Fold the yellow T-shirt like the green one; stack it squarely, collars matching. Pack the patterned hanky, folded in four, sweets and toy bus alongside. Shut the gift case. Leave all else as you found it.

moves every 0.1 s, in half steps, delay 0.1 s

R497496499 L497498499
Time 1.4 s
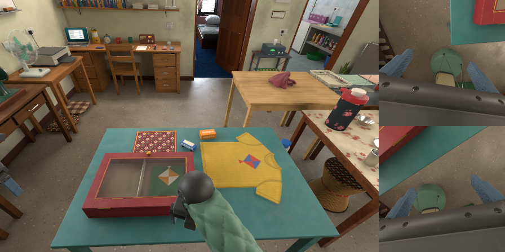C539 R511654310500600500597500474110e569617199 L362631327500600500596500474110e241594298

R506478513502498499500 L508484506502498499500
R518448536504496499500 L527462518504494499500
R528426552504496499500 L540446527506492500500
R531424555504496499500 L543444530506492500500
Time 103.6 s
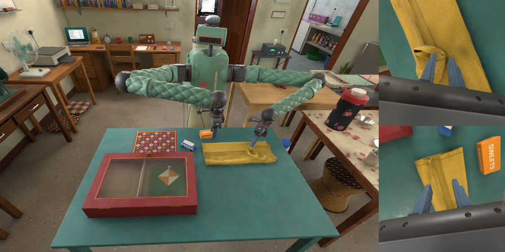C539 R541663434500600500495500600040e421607476 L605697444456576452551565557024e729628542

hold
hold
hold
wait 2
L496496501
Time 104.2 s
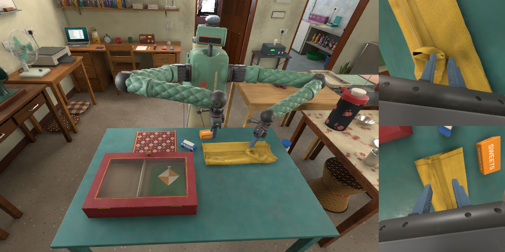C539 R541663434500600500495500600040e421607476 L604698443456576452551565557024e728628541

hold
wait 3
L499498503500500500496
L501498502499500498492
L501500504
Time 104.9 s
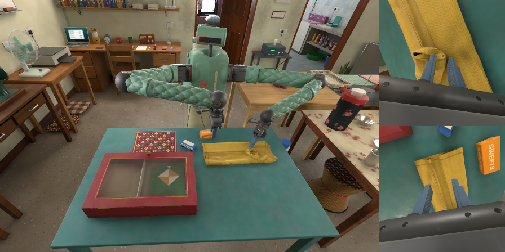C539 R541663434500600500495500600040e421607476 L604698443457576452551565557020e728628541

L499500504500500500491
L499500504
L501498504500500500497
L501498504
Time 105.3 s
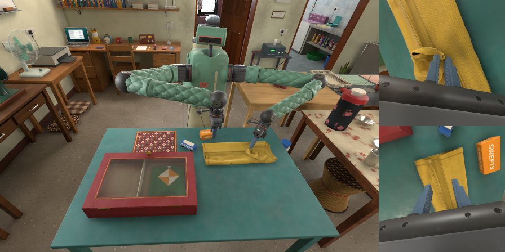C539 R541663433500600500495500600040e421607476 L604698444457576452551565557007e729629542

L501500504
hold
L499500504499500498497
hold
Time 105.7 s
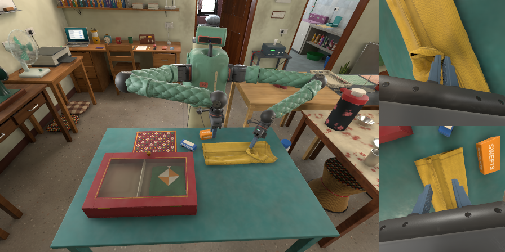C539 R541663434500600500495500600040e421607476 L605699444457576452551565557003e729629542

L499500504
L501500504
hold
L499498504500502500490
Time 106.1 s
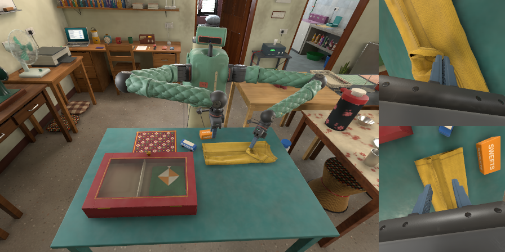C539 R541663434500600500495500600040e421607476 L605699444457576452551564557003e729629542

hold
L499496503500500500500
hold
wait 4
L502490506500502500500
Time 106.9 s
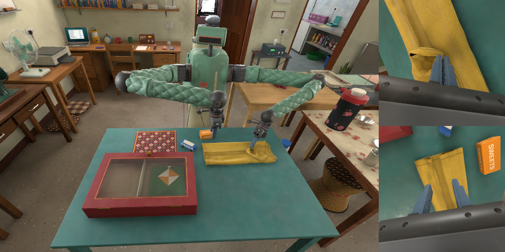C539 R541663434500600500495500600040e421607476 L605699445457576452551565557003e729629543

L505482509500504500500e499490503
L506476511500504500500
L506478511500506500500
L506484513500506500500
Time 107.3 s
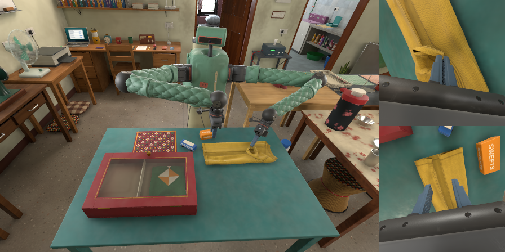C539 R541663434500600500495500600040e421607476 L607696446456576453553565555003e730628545

L509490514500508500500
L509492516498508501500
L509492516499508503500
L507492516499508503500
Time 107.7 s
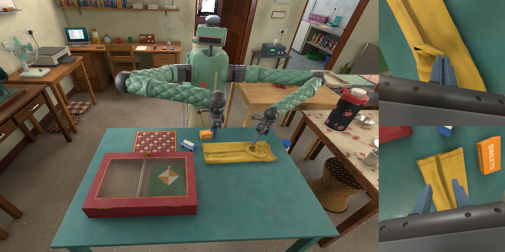C539 R541663434500600500495500600040e421607476 L609695449452576456555565552003e732628551

L507492516498508501500
L507496515498508501500
L508502510498508501500
L508506510499506503500
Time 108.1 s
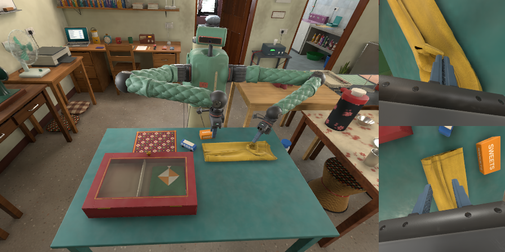C539 R541663434500600500495500600040e421607476 L611694452449575458558566548003e734630555

L506506511499506503500
L504504513499506503500
L506504511498506501500
L502502508498504501500
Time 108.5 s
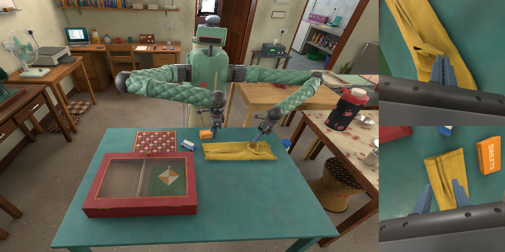C539 R541663434500600500495500600040e421607476 L612696454446574459558568545003e735631557

hold
hold
hold
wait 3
R508492504500484500506
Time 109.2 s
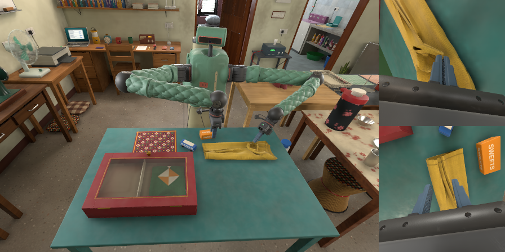C539 R541663434500600500495500600040e421607476 L613696454446573459559568544003e735632559

R515488508500468500513
R520486510500460500500
R520486508500460500506
R520486508500462500500e523502486
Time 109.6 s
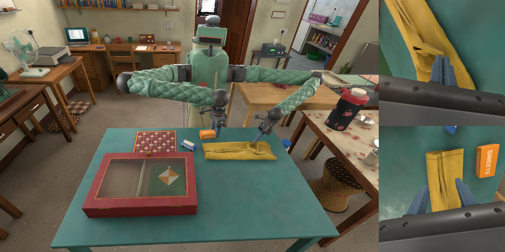C539 R544661435500600500473500596059e424607475 L613696454446573459559568544003e735632559

R520486508500462500506e523498488
R520486508497460499500
R520488508499462498507 L499498503
R520486508500462500500
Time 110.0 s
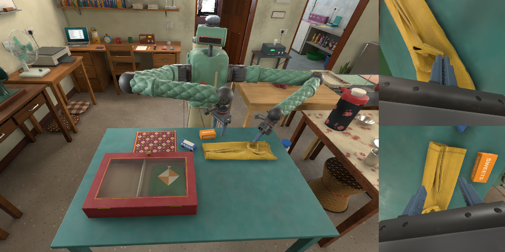C539 R549659436500600500445500583072e428607473 L613696454446573459559568544003e735632559

R520486508500460500506
R519486506500460500500
R520488508500460500507
R520488508500462500500
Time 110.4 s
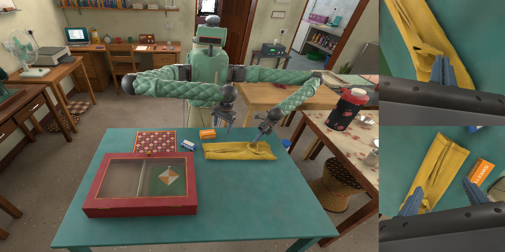C539 R553657437500600500425500566085e431607471 L613696454446573459559568544003e735632559

R520486508500462500506
R520486508500460500500e523502488
R518486509499462498506
R518486509499462498500
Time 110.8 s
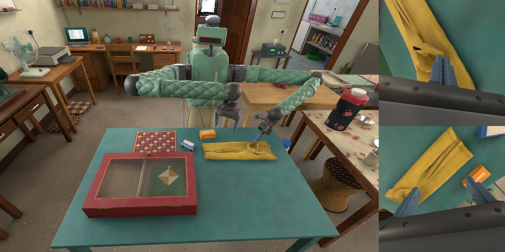C539 R558655439500600500410500543097e435608470 L613696454446573459559568544003e735632559

R520486508500460500507
R520486508498462501500
R520486508498462501506
R520488508500462500500
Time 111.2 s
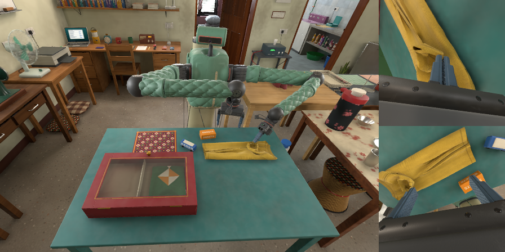C539 R563652440500600500401500513110e439608468 L613696454446573459559568544003e735632559

R520486508500462500500
R510490505500476500500
hold
hold
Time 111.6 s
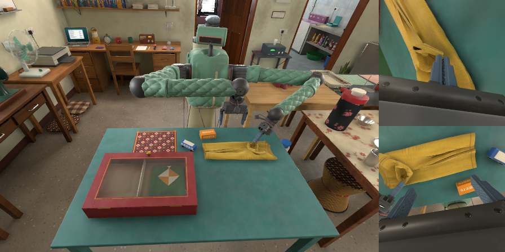C539 R565650441500600500400500495110e442609466 L613696454446573459559568544003e735631558

hold
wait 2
R499498503 L497480499511494501500
L499462496521488501500
L498452494526486502500
